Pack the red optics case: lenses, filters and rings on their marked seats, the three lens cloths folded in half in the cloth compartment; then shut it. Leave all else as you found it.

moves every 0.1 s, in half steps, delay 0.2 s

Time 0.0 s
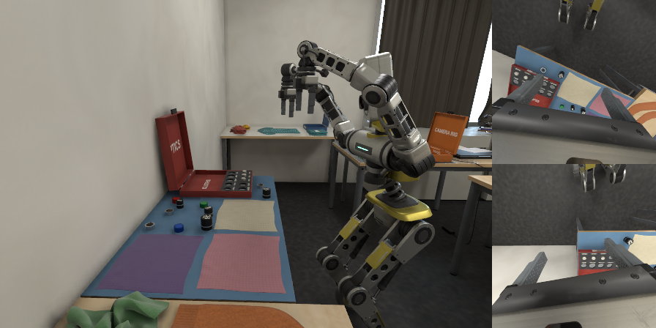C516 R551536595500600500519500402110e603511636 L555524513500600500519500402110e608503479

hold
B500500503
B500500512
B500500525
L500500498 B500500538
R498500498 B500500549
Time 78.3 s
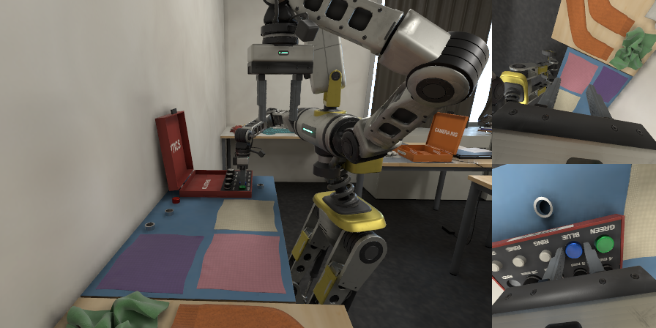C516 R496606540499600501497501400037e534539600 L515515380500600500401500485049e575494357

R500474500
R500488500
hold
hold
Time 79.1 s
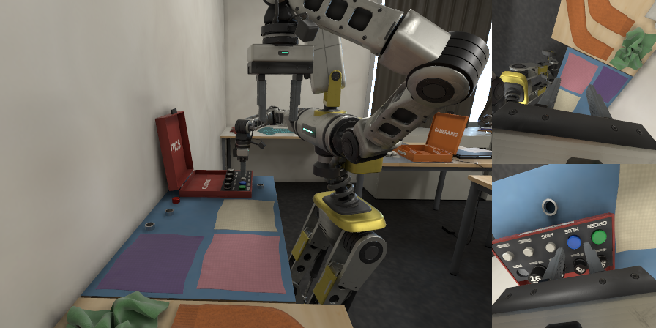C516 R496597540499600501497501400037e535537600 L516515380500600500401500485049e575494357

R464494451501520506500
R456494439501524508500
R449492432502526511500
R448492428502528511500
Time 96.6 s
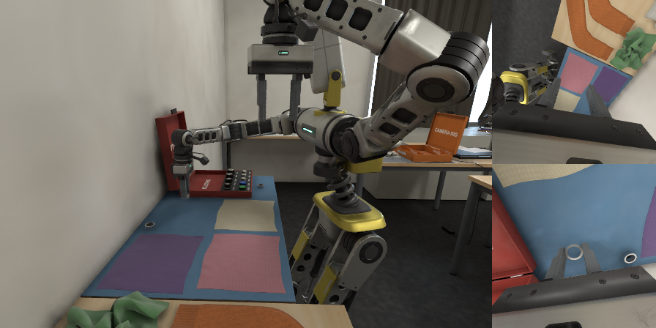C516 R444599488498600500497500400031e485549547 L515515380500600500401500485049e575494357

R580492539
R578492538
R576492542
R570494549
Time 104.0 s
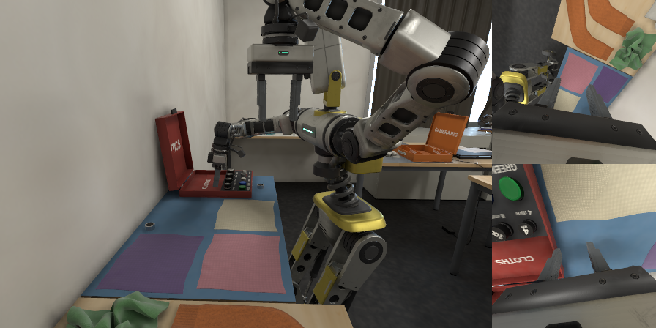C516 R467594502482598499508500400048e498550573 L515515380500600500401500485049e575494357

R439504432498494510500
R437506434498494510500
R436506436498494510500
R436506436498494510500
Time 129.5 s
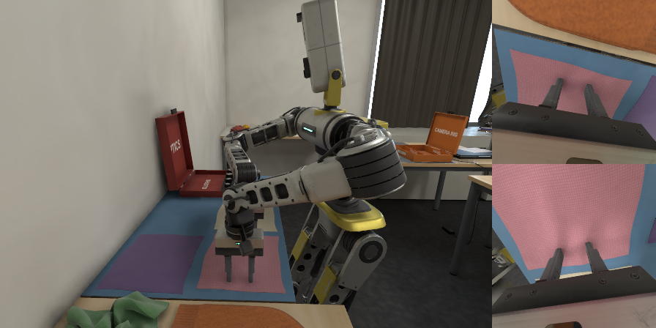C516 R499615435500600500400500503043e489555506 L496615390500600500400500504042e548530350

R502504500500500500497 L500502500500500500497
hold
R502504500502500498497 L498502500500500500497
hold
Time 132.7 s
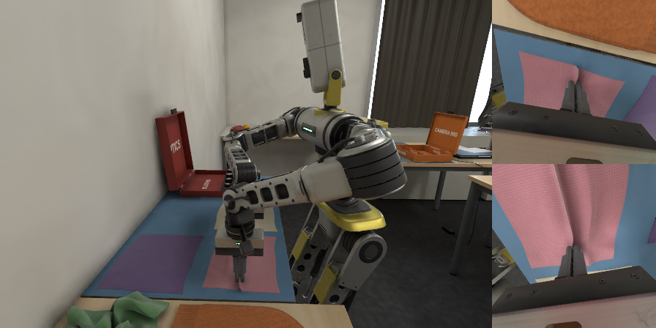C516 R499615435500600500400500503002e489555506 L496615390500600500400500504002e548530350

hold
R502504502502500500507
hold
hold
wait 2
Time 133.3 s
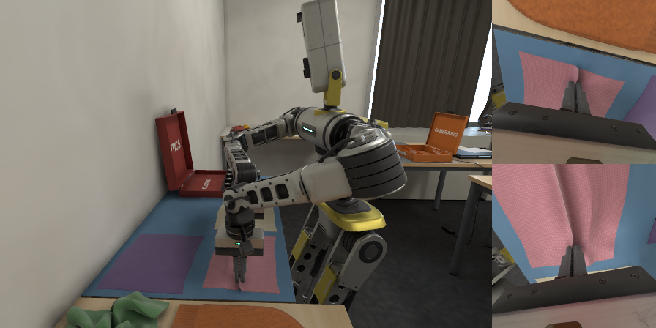C516 R499615435500600500400500503002e489555506 L496615390500600500400500504002e548530350

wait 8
R500500502500500500490 L500498500
R500494502 L500492500
R500482500 L498482500
R500472500 L498472498
R500466500 L500466498
R500462502 L500462500
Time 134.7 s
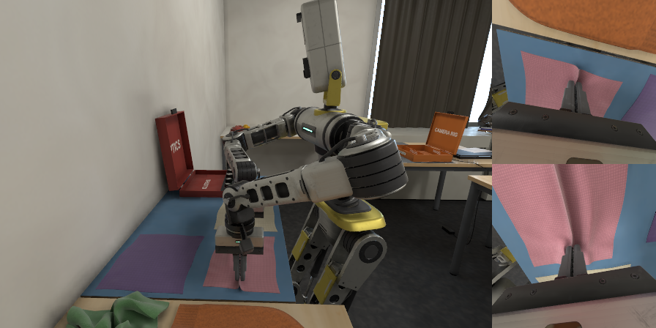C516 R499613435500600500400500503002e488554506 L496613390500600500400500504002e549529350

R500460502 L500460500
R500458500 L500460500
R502460500 L500460500e506484501
R500460500 L500460500e506482501
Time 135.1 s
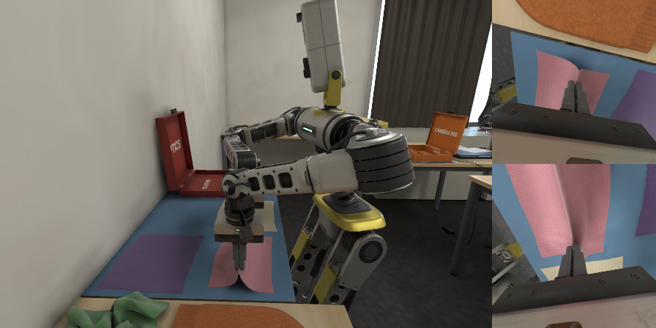C516 R499605435500600500400500503002e487550506 L496605390500600500400500504002e551527349

R500460502 L500460500
R500458500 L500458498
R500460500 L500460500
R500460500 L498460500
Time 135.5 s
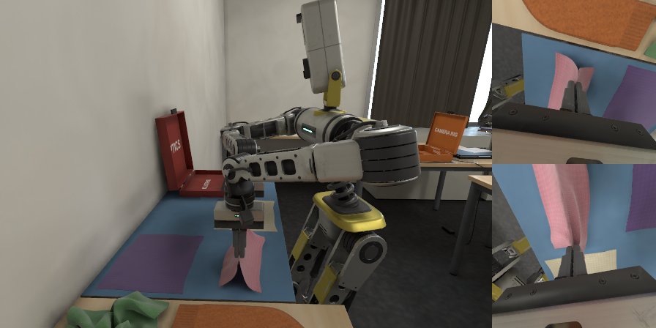C516 R499596435500600500400500503002e486546506 L496596390500600500400500504002e553524349

R500460500 L500460500
R500462500 L500460500
R500464500 L500464500
R500470500 L500470500
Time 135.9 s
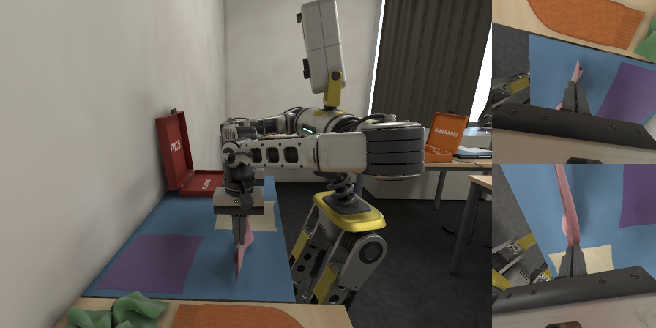C516 R499588435500600500400500503002e486541506 L496587390500600500400500504002e555522349

R500478500e498474500 L500478498
R500488500e500474502 L500486498e502490502
R500494502
hold
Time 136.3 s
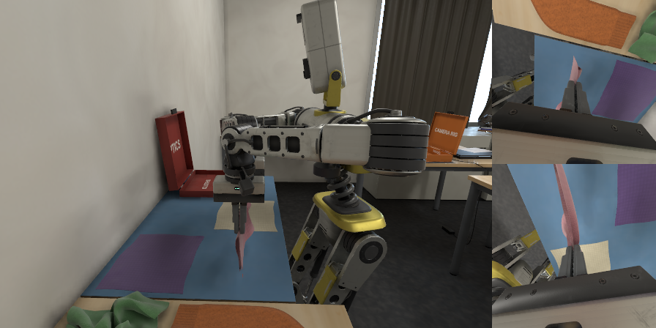C516 R499581435500600500400500503002e486536505 L496581390500600500400500504002e556521349

hold
R500500500
hold
hold
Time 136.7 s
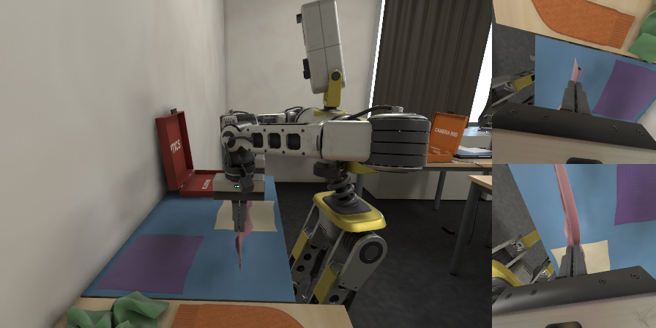C516 R499580435500600500400500503002e486535505 L496580390500600500400500504002e556520349

hold
hold
hold
hold
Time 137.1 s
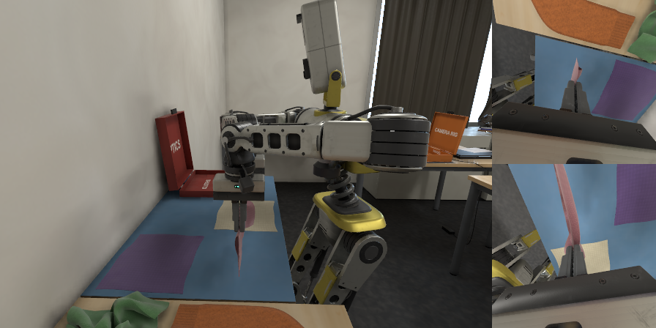C516 R499580435500600500400500503002e486535505 L496580390500600500400500504002e556520349

hold
hold
hold
B500500499
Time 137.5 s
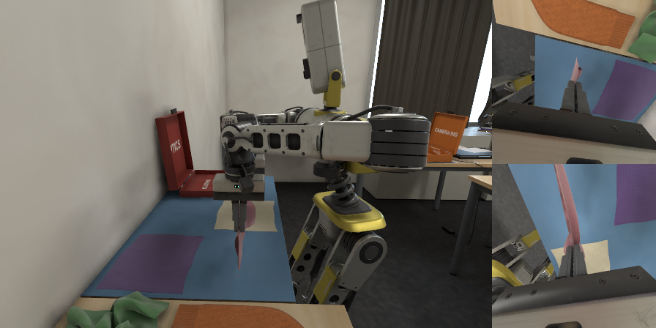C516 R499580435500600500400500503002e486535505 L496580390500600500400500504002e556520349

B500500492
B500500480
L498500502 B500500465
R498500502 B500500451
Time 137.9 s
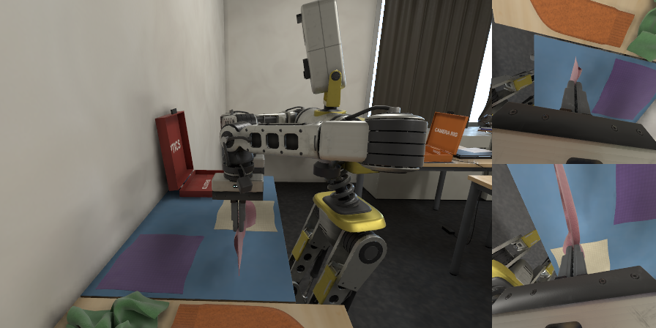C516 R498580436500600500400500505002e486535506 L495580391500600500400500506002e555520350

B500500440
R500500502 B500500432
R500500502500502500500 L500500502 B500500427
B500500426
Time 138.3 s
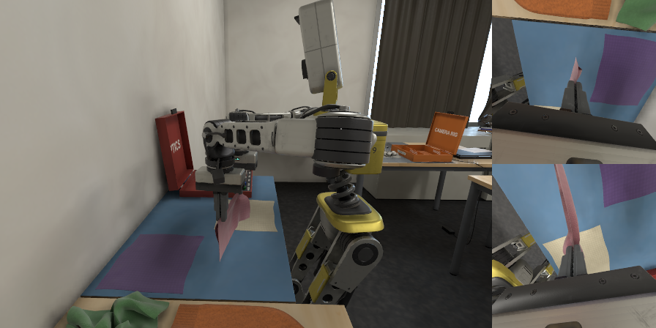C516 R493580449500600500402500520002e491535518 L483580405500600500402500521002e538520354

B500500428
B500500433
B500500441
B500500452
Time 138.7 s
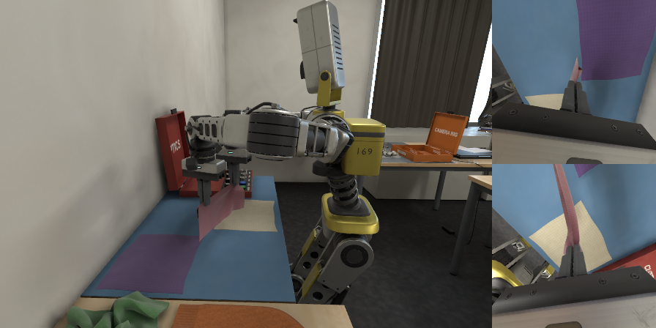C516 R489580469500600500409500541002e502535537 L470580428500600500409500541002e512520366

L500500498 B500500465
B500500480
R500500498
L501500496
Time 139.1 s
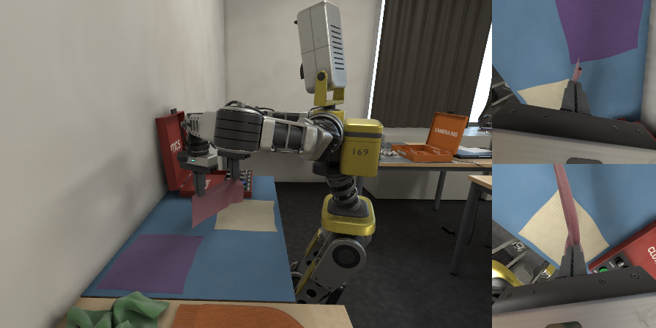C516 R489580480500600500415500553002e512535547 L464580443500600500415500553002e496520377

hold
hold
hold
R500500500 L500500500
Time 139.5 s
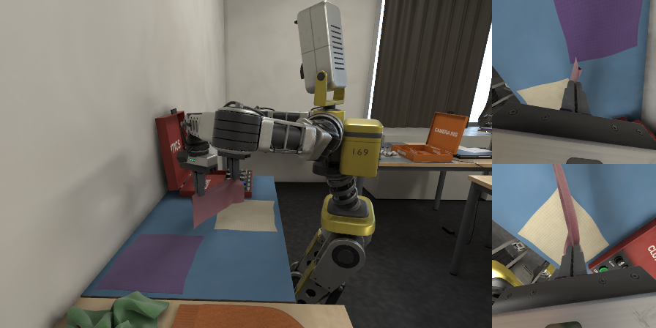C516 R489580480500600500415500553002e512535548 L464580443500600500415500553002e495520378

hold
hold
hold
hold
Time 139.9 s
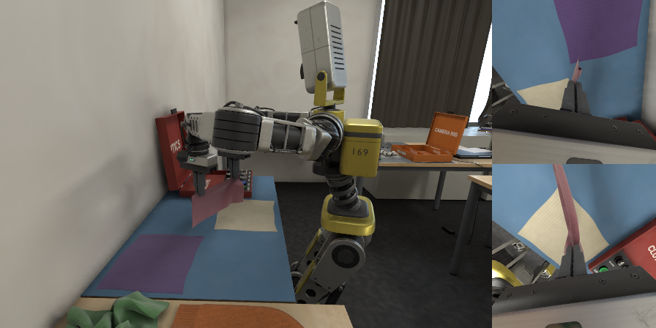C516 R489580480500600500415500553002e512535548 L464580443500600500415500553002e495520378

hold
hold
hold
hold
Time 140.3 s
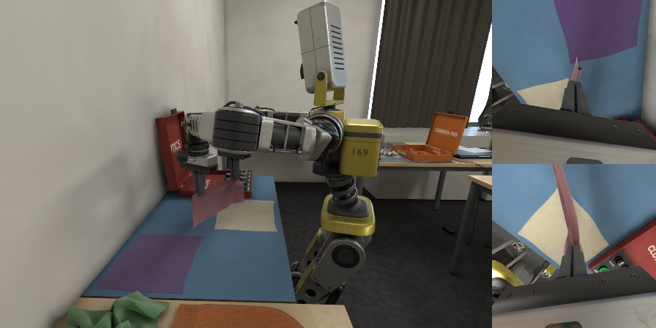C516 R489580480500600500415500553002e512535548 L464580443500600500415500553002e495520378

hold
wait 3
R497498506 L499498506
R493496515500498500500 L498496512500498500500
R489492528502494502500 L494492523502494502500
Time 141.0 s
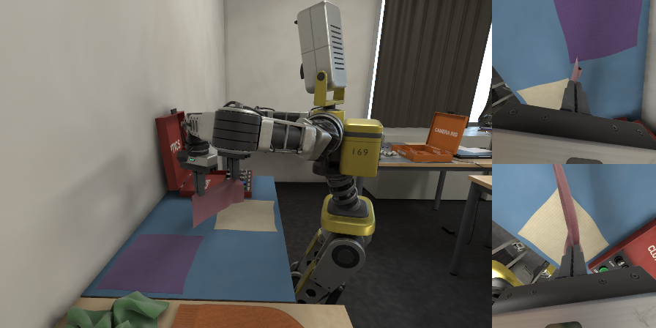C516 R489580480500600500415500553002e512535548 L464580443500600500415500553002e495520378

R483488540501492504500 L492488535501492504500
R477484551501492504500 L490484543501492504500
R474484556501492504500 L489484549501492504500
R475484559503490505500 L489482551503490505500
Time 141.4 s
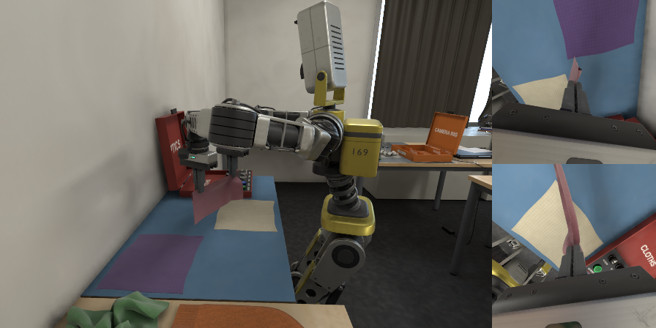C516 R486579486498600501413498550002e513534552 L463579447498600501414498550002e493518381

R475482559503490505500 L489482551503490505500
R473482560503490505500 L489484551503490505500
R473484560503490505500 L489484553503490505500e482478544
R473488560503490505500 L489486553501490504500e482478545
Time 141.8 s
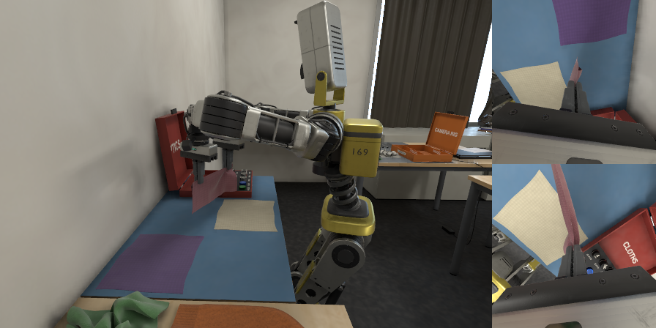C516 R481575498495600502410495544002e516532560 L461575458495600502410495544002e488514389

R473490560503490505500 L489488553501490504500e482484545
R473492560503492505500 L486494554503490507500e484486546
R473496560503492507500 L486496554503490507500
R471498560503490507500 L486498554501490506500
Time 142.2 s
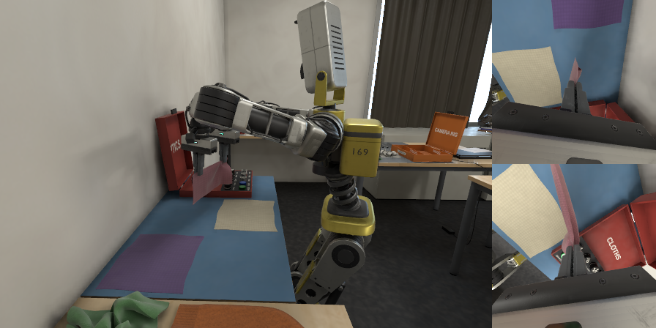C516 R475572511491600503407491537002e520530568 L459572469492600503408491537002e484510399

R471498560501490506500 L486500556503492507500
R473500560501492506500 L486500556503492507500
R473500560503492507500 L486498556503492507500
R473500562503492507500 L486500556501490506500
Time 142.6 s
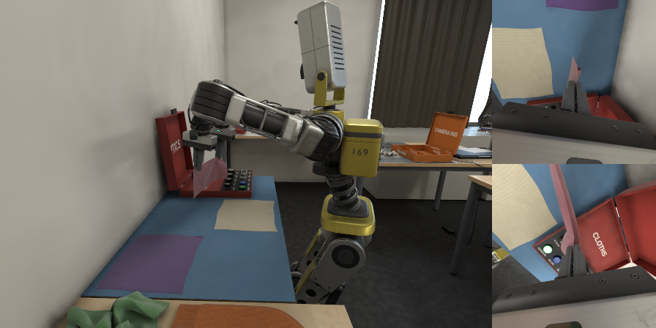C516 R470571524487599504406486530002e524530575 L456572481487599504406486531002e480509410

R473500560501490506500 L486502556501490506500e494492556
R473502560501490506500 L486500556503492507500e496494556
R473502560503492507500 L488500557503492507500e498498555
R475504561503492507500 L488504557503490507500e500500559
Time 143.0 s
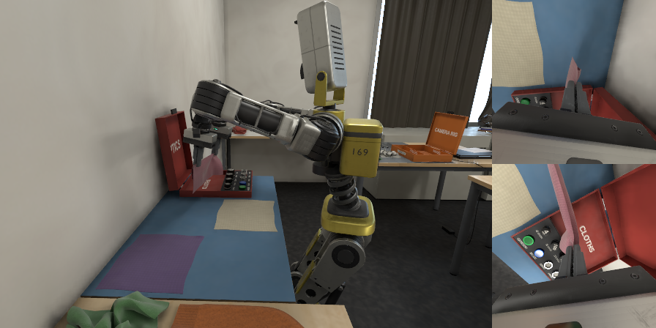C516 R464571537482598504405482524002e528530580 L453572494482598503405482524002e478508422

R475504562501490508500 L487504559501490508500
R475506562501490508500 L489506559501492508500
R475508561501492508500 L491506559501492508500
R475508561503492507500 L489506559503492509500
